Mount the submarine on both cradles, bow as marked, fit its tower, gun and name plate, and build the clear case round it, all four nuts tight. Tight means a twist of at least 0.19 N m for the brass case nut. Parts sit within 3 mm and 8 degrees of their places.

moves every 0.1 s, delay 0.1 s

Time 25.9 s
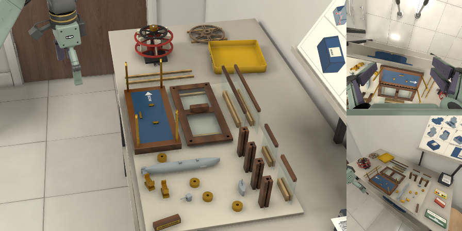C538 R437664507500600500461500592120e392633579

hold
B501498498
B505491492
B511482484
B515474476
B518468471
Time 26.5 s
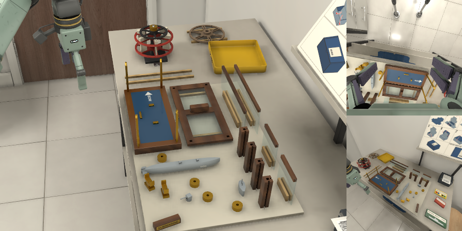C538 R445664497500600500465500594120e403633571

B520464468
B521464467
B520465467
B518469471
B515473475
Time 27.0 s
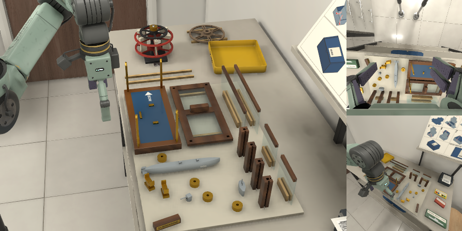C538 R464664467500600500477500597120e431633546

B511481483
B506490491
hold
hold
R500500500500493500460 B500500500
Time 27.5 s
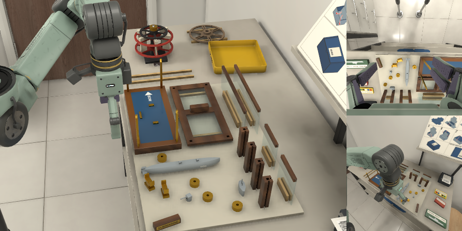C538 R468664458500600500480500598120e438633538

R502502498500484500460
R503503496500473500460
R504503496500464500460
R504503496500459500460e492486496
R505504495499456500460e503498497
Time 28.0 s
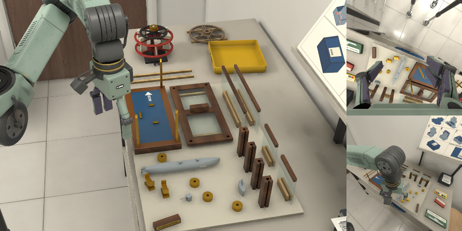C538 R470665456500600501432499573092e433625536

R505504495499457500460e509504498
R505505495500457500460e510505498
R507510496500457500460e506502498
R510516497500459500460e507505499
R513524498500462499467e512513501
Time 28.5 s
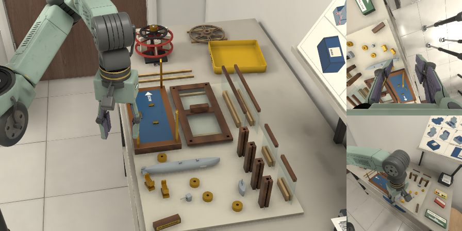C538 R474670454499600500400499501046e438627535

R517533498500465499500e514516501
R520540500500471500500e511514501
R521544502500477500500e515523502
R521545502500486499500e517529503
R519542501500495499500
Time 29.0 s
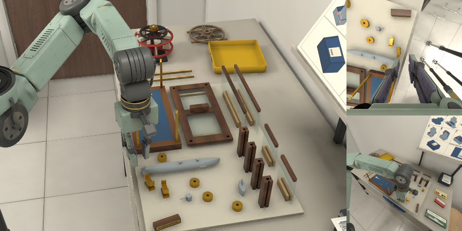C538 R484692454500600500412500453022e446638535

R513532501
R507519502
R503508502
R501502501
hold
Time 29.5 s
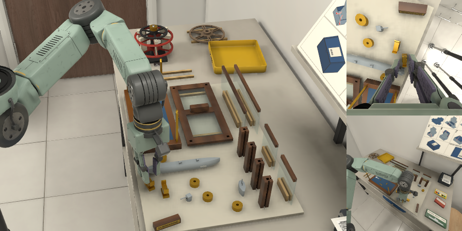C538 R488702455500600500412500453022e448643536

hold
R500504501
R500510501
R499516501
R499518501
R500515501
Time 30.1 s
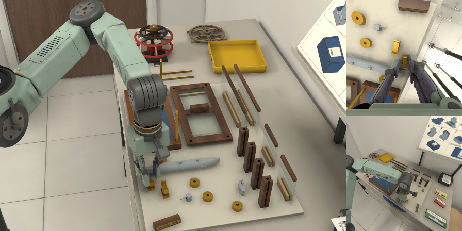C538 R488707455500600500412500453022e449646536

R500510500
R500505500
hold
hold
R500500500499499500478
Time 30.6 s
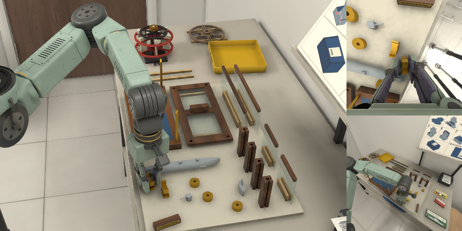C538 R488711455500600500412500453022e449647537

hold
R500500500500500500500
hold
hold
hold
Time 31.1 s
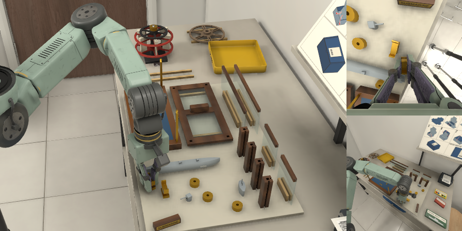C538 R488711455500600500412500452012e449647537

hold
hold
hold
hold
R500489500
R500477502500499500500
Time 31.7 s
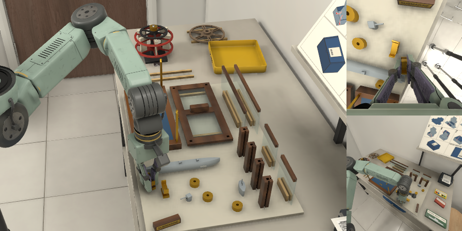C538 R488710455500600500412500452011e448646537

R500463509500494500500
R500454517500489500500
R501455528500483500500
R501464536500478501500
R502474541500474501500
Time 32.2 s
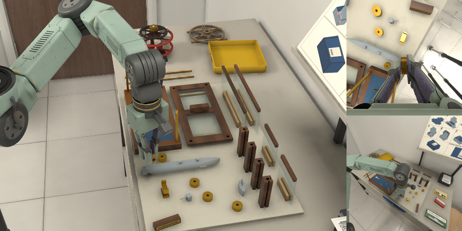C538 R488689465501600499424500435011e436637540

R502482545501471501500
R502489546500470500500
R502493547500470500500
R502498548501470500500
R502504547501471500500
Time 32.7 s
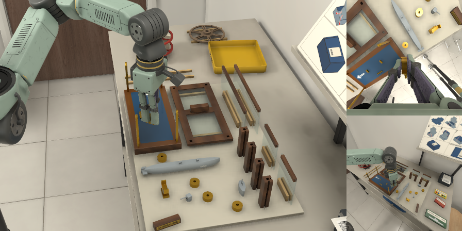C538 R489681490500600499469499405011e417633545

R502514544501472500500
R502525541501474500500
R502536531500480500500
R501540519500488500500
R500533509501494500500
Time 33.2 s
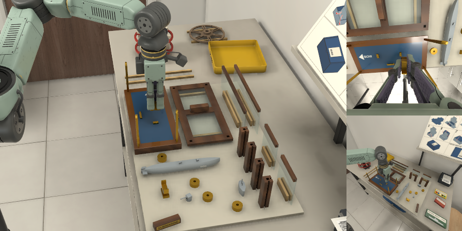C538 R490694511500600499515499401011e408638549

R500521502
R500510499
hold
hold
hold
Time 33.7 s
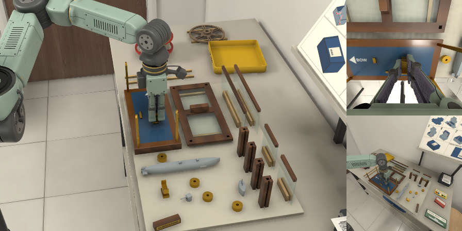C538 R491702512500600500518500402011e408640550

hold
R500501500
R500502499
R500503499
R500505500
R500506500
R500505500
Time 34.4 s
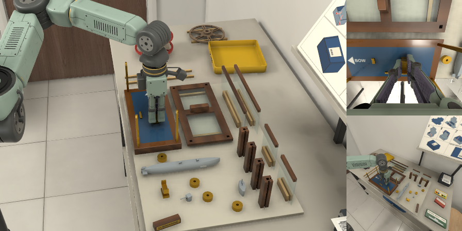C538 R490704512500600500518500402011e409641550

R500503500
hold
hold
R500501500500500500510
R500501500500500500509
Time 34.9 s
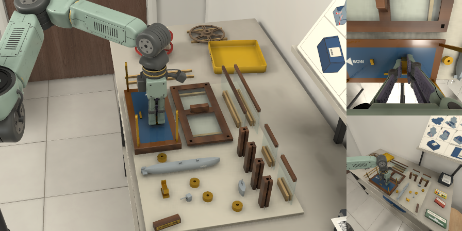C538 R490705512500600500518500402013e409641550

hold
hold
hold
hold
R500489500e500500500
R500479499500501500500e499495499
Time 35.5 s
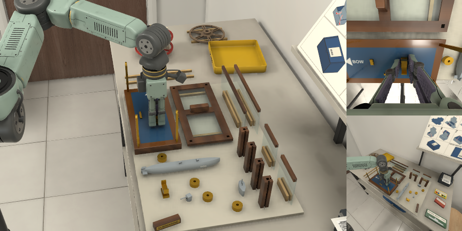C538 R490704512500600500518500402021e408641550

R501478494500505500500
R502482486500510500500
R503488473500519500500
R504493461500527500500
R505497455500531500500
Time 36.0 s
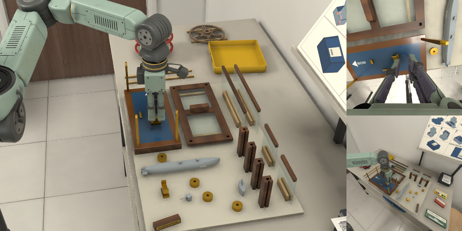C538 R492695500501600500489500401021e415639548

R505499456500531500500
R505501455500532500500
R505502456500531500500
R505502456499531500500
R505502455499531500500
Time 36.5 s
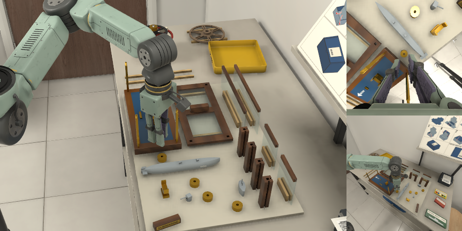C538 R494695475501600500435500424021e434640543

R505504455500531500500
R505505457500531500500
R503507460499528500500
R502509464499524500500
R503510475500517500500
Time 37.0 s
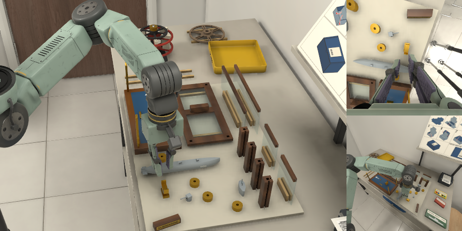C538 R497699452500600500405500470021e454644532

R503510488500509500500
R502507496
hold
hold
hold
R499505501
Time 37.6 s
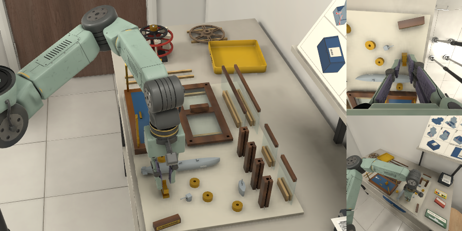C538 R497702449500600500402500478021e457645530

R499510500
R500515500
R500518500
R500515500
R500510500
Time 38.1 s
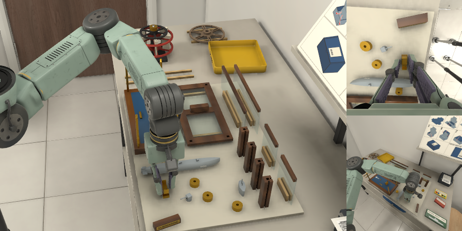C538 R497709449500600500402500478021e458649531

R500505500
hold
hold
R500500500500500500480
hold
hold
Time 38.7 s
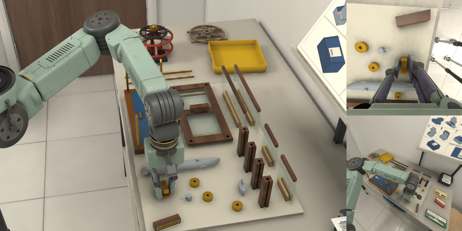C538 R497710449500600500402500478019e458649531

hold
hold
hold
hold
hold
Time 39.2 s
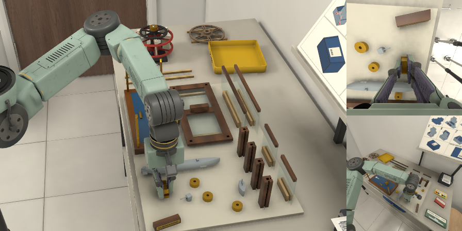C538 R497710449500600500402500478012e458649531

hold
hold
R500490501
R500479505500498500500
R498470517500491500500
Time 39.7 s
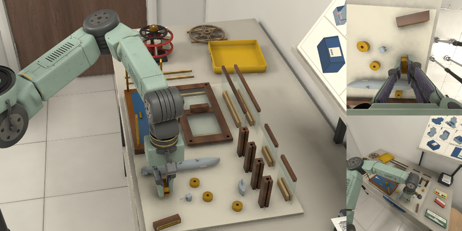C538 R497706450500600500403500477011e457647531

R496467531500484500500
R494474541500479500500
R493483545500476501500
R494489547500475501500e462498520
R494492549500474500500
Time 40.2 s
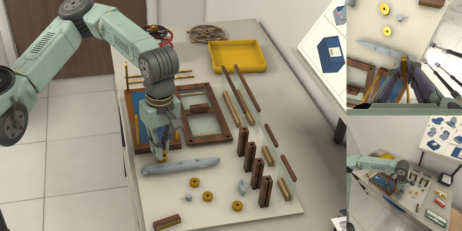C538 R494693472500600499420500440011e437642542

R494495549501474500500
R494497549501474501500
R493499550500474501500
R493500549500475500500
R493501550501474500500
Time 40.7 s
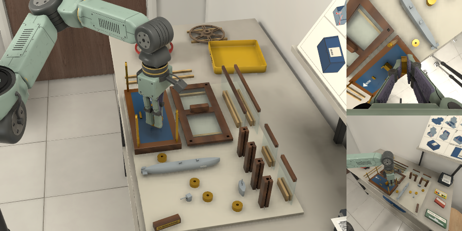C538 R491692499500600499458499409011e415642549

R494503550501473500500
R494505550501473500500
R494507548500475500500
R495512543500477500500
R496517537501479500500
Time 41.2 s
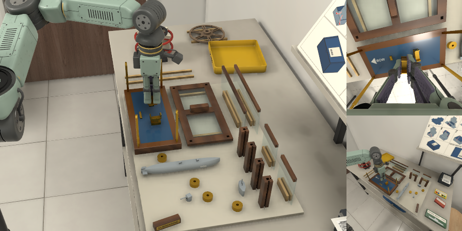C538 R487696526500600499506499400011e401643551

R497517522501488500500
R498515510500496500500
R499509502
R500503500
hold
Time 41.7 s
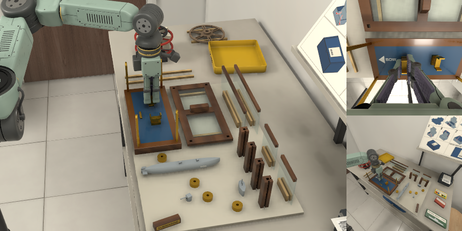C538 R486702532500600499517499402011e398645552

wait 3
R500503500
R500506500
R500506500
R500505500
R500504500
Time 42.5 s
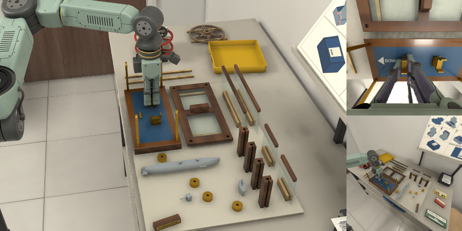C538 R486704532500600499517499401011e398646552

hold
hold
R500501500500500500510
R500501500500500500509
hold
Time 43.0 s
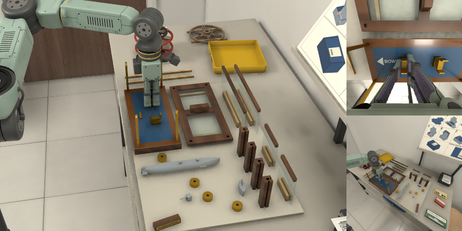C538 R486705532500600499517499401015e398647552

hold
hold
hold
R500489500
R501479498
R502476492
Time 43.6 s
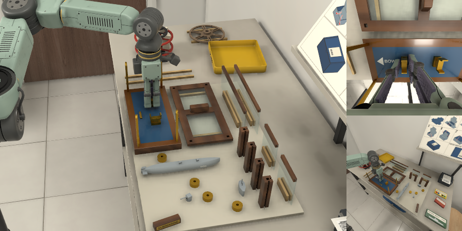C538 R486702532500600499517499401021e398644551

R504478483
R508481466
R511485450500500500517
R513488442
R513491441e538490491
